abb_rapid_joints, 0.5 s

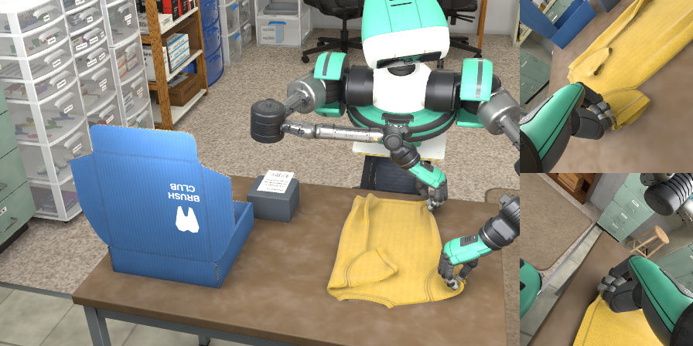R joints 111 26 -97 125 78 -47 13, 346 113 18, -1 2 -100, 0 100 2, 0, tips 13 46 121, 22 54 125, 3 56 125, -13 50 122, -28 51 109. L joints 89 35 -54 61 97 -88 -70, 659 191 17, 0 0 -100, 1 100 0, 0, tips 16 -44 122, 21 -57 125, 3 -52 124, -13 -50 122, -28 -52 109. Torso joints 80. Base. Camera 1815 121 926, -83 -28 -49, -29 96 -5
T_ROB_R: MoveAbsJ [111.2,25.8,-96.6,125.4,78.1,-47.1,13.2], vmax, fine, tool0;
T_ROB_R: g_MoveTo 0.0;
T_ROB_R: Set_thumb [13.2,46.0,121.4];
T_ROB_R: Set_index [21.8,53.9,125.2];
T_ROB_R: Set_middle [2.6,55.7,124.7];
T_ROB_R: Set_ring [-12.6,49.9,122.1];
T_ROB_R: Set_little [-27.7,51.0,108.9];
T_ROB_L: MoveAbsJ [89.2,34.7,-53.6,60.6,97.4,-87.6,-70.5], vmax, fine, tool0;
T_ROB_L: g_MoveTo 0.0;
T_ROB_L: Set_thumb [15.6,-43.9,122.5];
T_ROB_L: Set_index [20.8,-56.5,125.1];
T_ROB_L: Set_middle [3.4,-52.1,124.0];
T_ROB_L: Set_ring [-12.6,-50.0,121.7];
T_ROB_L: Set_little [-28.0,-52.1,108.7];
Set_torso [79.9];
Set_base [0.0,0.0,0.0];

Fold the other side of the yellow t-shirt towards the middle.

T_ROB_R: MoveAbsJ [111.1,27.2,-95.9,126.4,78.3,-46.3,12.8], vmax, fine, tool0;
T_ROB_R: Set_thumb [20.3,75.9,103.5];
T_ROB_R: Set_index [19.3,33.4,115.2];
T_ROB_R: Set_middle [4.3,44.8,119.5];
T_ROB_R: Set_ring [-12.5,50.5,122.0];
T_ROB_R: Set_little [-27.6,50.9,108.9];
T_ROB_L: MoveAbsJ [91.0,34.0,-53.1,61.7,97.2,-88.9,-67.7], vmax, fine, tool0;
T_ROB_L: Set_thumb [20.6,-76.8,103.4];
T_ROB_L: Set_index [19.8,-34.4,115.0];
T_ROB_L: Set_middle [4.5,-43.9,119.8];
T_ROB_L: Set_ring [-12.6,-49.9,121.7];
T_ROB_L: Set_little [-27.9,-52.1,108.7];
Set_base [0.1,0.1,0.0];
